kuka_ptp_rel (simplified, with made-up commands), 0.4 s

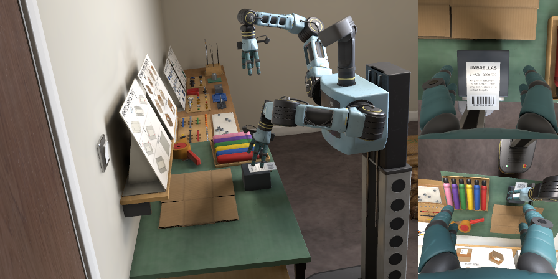R joints 15 139 8 98 -38 105 102, 331 -375 1249, 0 0 -100, 0 100 0, 112, tips 19 -66 131, 19 66 131, -19 66 131, -19 -66 131. L joints 101 -18 -105 84 -99 76 9, 379 -177 916, 35 -3 -94, -9 -100 0, 112, tips 19 67 131, 19 -67 130, -19 -67 130, -19 67 131. Torso joints 677. Base. Camera 729 1647 1756, -8 -93 -37, -99 13 -11

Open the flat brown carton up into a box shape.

R: PTP_REL {A1 5.34, A2 -10.86, A3 -4.80, A4 0.16, A5 5.79, A6 -5.27, A7 1.69}
R: GRIP(95.8)
R: SET_thumb({thumb_x 0.0, thumb_y 12.0, thumb_z 0.0})
R: SET_index({index_x 0.0, index_y -12.0, index_z 0.0})
R: SET_middle({middle_x 0.0, middle_y -12.0, middle_z 0.0})
R: SET_ring({ring_x 0.0, ring_y 12.0, ring_z 0.0})
L: PTP_REL {A1 -3.38, A2 11.56, A3 4.51, A4 6.06, A5 1.41, A6 -8.05, A7 3.27}
L: GRIP(96.2)
L: SET_thumb({thumb_x 0.0, thumb_y -11.9, thumb_z -0.1})
L: SET_index({index_x 0.0, index_y 12.7, index_z -0.1})
L: SET_middle({middle_x 0.0, middle_y 12.5, middle_z -0.2})
L: SET_ring({ring_x 0.0, ring_y -11.5, ring_z -0.2})
